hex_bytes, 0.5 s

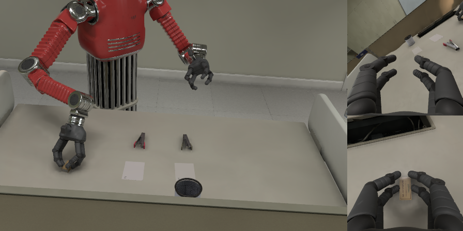R -334 906 1099, -15 79 -60, -97 0 25, 14, tips 18 -16 145, 18 14 145, -18 20 146, -18 -20 146. L 158 732 1487, -3 21 -98, -81 57 14, 38, tips 18 27 147, 18 -27 147, -18 -27 147, -18 27 147. Camera 932, 3 52 85, 100 -7 0

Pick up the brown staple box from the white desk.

87A801758800800800E5880080080080080080080080080080080D8047DB81F86282F8538C4B32800800800800800800800800800800800800
